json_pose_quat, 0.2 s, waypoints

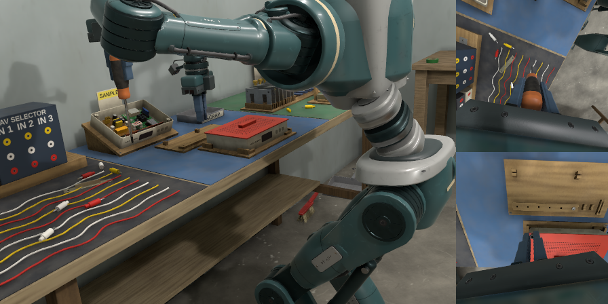R 438 80 88, -1 0 -100, 26 -96 0, 8. L 396 365 255, -1 -1 -100, -99 -14 1, 29. Base. Camera -394 969 376, 61 -73 -31, -78 -62 -8
{"right": {"position": [0.438, 0.080, 0.088], "rotation": [0.002, -0.991, -0.133, 0.004], "gripper": 0.008}, "left": {"position": [0.396, 0.365, 0.255], "rotation": [0.009, 0.755, -0.656, 0.000], "gripper": 0.029}, "base": [0.000, 0.000, 0.000]}

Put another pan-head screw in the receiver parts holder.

{"right": {"position": [0.471, 0.087, 0.085], "rotation": [0.002, -0.999, -0.052, 0.004], "gripper": 0.005}, "left": {"position": [0.396, 0.365, 0.256], "gripper": 0.000}}
